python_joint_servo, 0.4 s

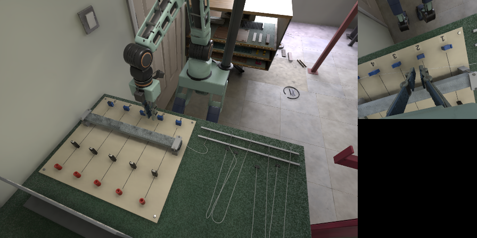R joints 3 15 -11 105 3 60 -10, 465 -92 67, 0 -1 -100, 7 100 -1, 15. Torso joints 236. Base. Camera 873 201 644, -58 -23 -78, -35 94 -2
arm.servo_j([0.047, 0.258, -0.184, 1.833, 0.045, 1.056, -0.174])
arm.gripper.move(0.015)
torso.move(0.236)
base.move(0.000, 0.000, 0.000)

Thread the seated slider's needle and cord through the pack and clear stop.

arm.servo_j([-0.107, 0.260, -0.117, 1.831, 0.038, 1.056, 0.081])
